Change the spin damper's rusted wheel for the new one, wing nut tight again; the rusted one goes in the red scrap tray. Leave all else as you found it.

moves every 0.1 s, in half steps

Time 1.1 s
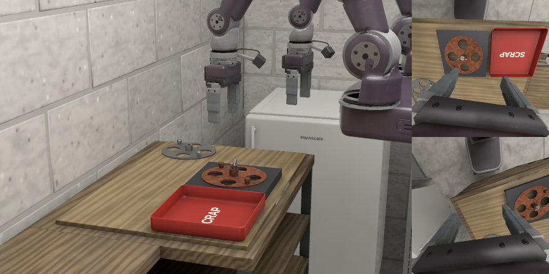C516 R562596688499600500453500412094e598479680 L510592631500600501454500411094e551483609

R501498499 L503498500
B502503506
B507511521
B512520538
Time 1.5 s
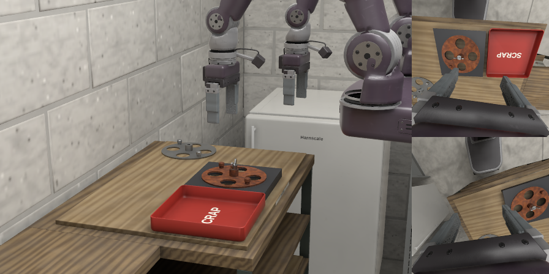C516 R557596684499600500457499410094e595479678 L508592625499600500457500410094e549483606

B515525548
R492500491 B515524547
B512518535
B505508517
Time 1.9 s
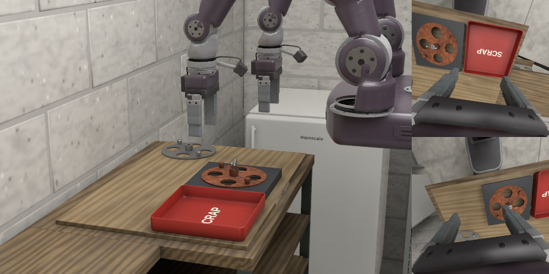C516 R539596668500600501468501405094e578479668 L497593603500600501469501405094e542483591

hold
hold
hold
hold
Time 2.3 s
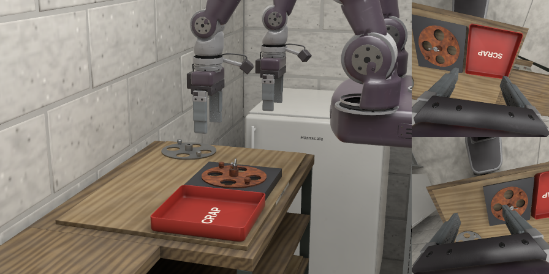C516 R542596670499600500468500405094e578479668 L500592606499600500468500405094e543483590

hold
hold
hold
hold
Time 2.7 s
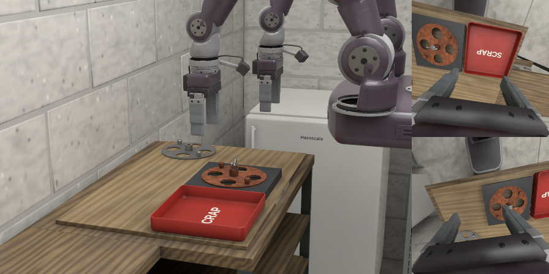C516 R541596669499600500468500405094e578479668 L499592605500600501469500405094e542483590

hold
R502506509500500500497 L507504510500508500497
R499512517500500500490 L508512520500518500492
R500518527 L513516532500528500500
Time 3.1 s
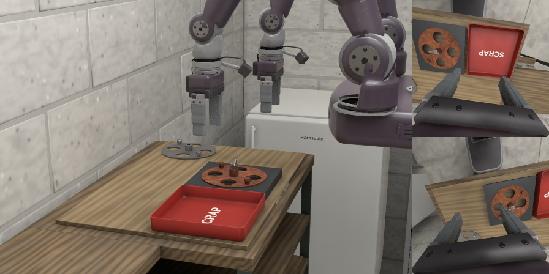C516 R541598672499600500468500405084e577480669 L500594608500600500460500408086e542483591

R504524534500500500491 L517518539500534500494
R505530541 L520518542500536500500
R504532543500500500492 L520520542500536500495
R503532544 L518520540500536500500
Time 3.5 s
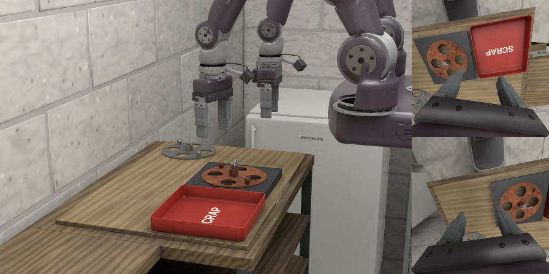C516 R541605681500600499468499405067e572483674 L504599617500600500437500422075e541486597

R501532545501500501492 L518520540501536499494
R503532544 L520522539501536499500
R504532543500500500494 L520520539501536501495
R504528540 L518520540501536501500
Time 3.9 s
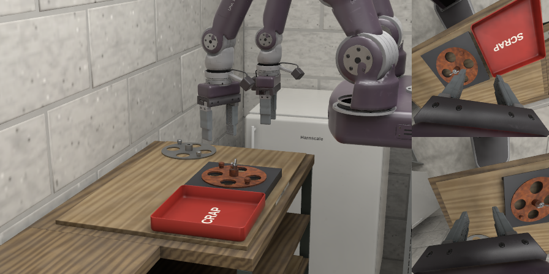C516 R541612691500600499468499405053e567489682 L507603626500600500418500442064e541489603

R502522534503500500497 L518520540500536500495
R502518526503500500500 L517520539501534499500
R502512517 L517520539501534499494
L517520539501536501500
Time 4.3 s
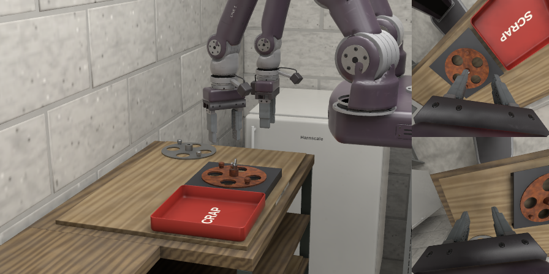C516 R541616696500600500468500405050e564492686 L511608635500600500406500466053e540493610

R503500500 L520520539501536501495
L520520539501536499500
L518522538501536499495
L517528539500536500500
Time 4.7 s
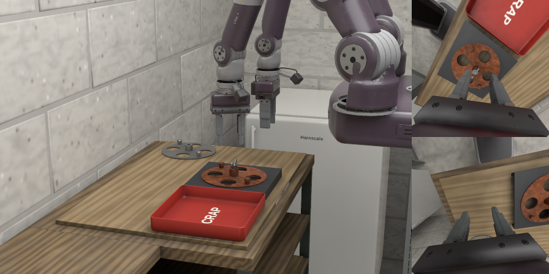C516 R542616696500600500468500405050e564493686 L515613644500600500400500493043e541497616

L516536537500532500500
L510544523501520501500
L505544509503510500500
L504528502
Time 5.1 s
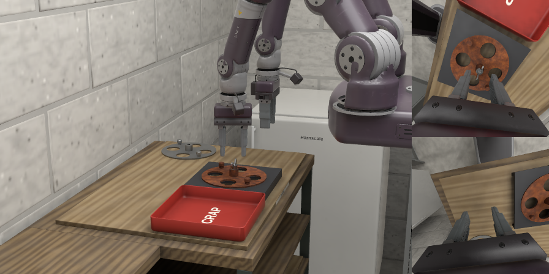C516 R541616696500600500468500405050e564493686 L516623649500600500400500507043e540504623

L503508497
hold
hold
hold
hold
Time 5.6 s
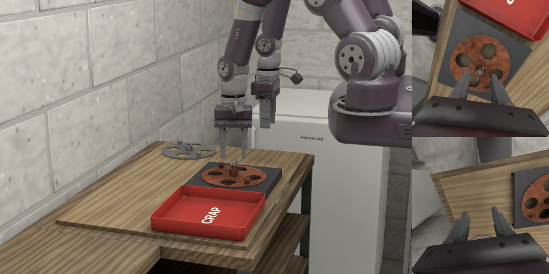C516 R542616696500600500468500405050e564493686 L516623648500600500400500507043e539505623

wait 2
R502496496 L502496496
hold
L501498499
hold
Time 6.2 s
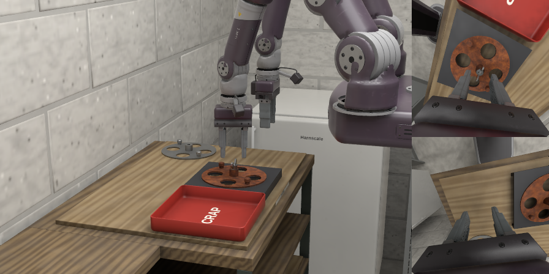C516 R542616696500600500468500405050e565492686 L516623648500600500400500506043e539505623

L501508499500500500496
L503524497
L503534497500500500497
L503534497
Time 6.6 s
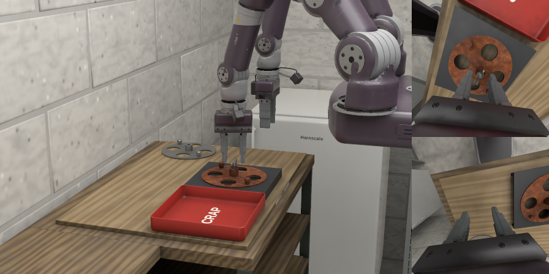C516 R541616696500600500468500405050e565492686 L517627648501600500400501506036e538509624

L501524499
hold
hold
hold
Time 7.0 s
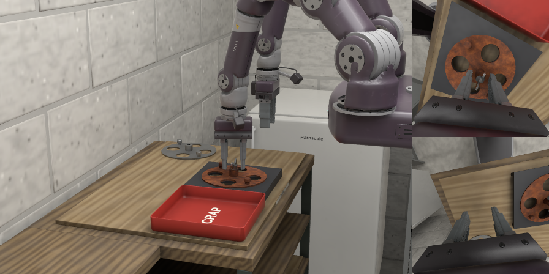C516 R541616696500600500468500405050e565492686 L517631648500600500400500506036e537511625

L501498499500500500464
hold
hold
hold
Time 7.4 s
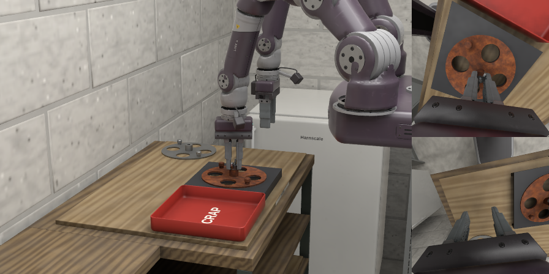C516 R542616696500600500468500405050e565492686 L517631648500600500400500506016e537511625

L501498499501476501500
L501498499500432503500
L501498499499398501500
L501498499500388500500
